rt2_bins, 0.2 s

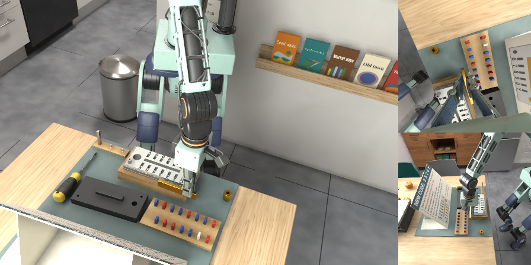R 544 29 92, 0 0 -100, 93 -37 0, 8. Base. Camera 1155 -16 864, -73 6 -68, 0 100 9

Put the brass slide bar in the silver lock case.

0 99 112 142 128 128 130 255 128 128 128
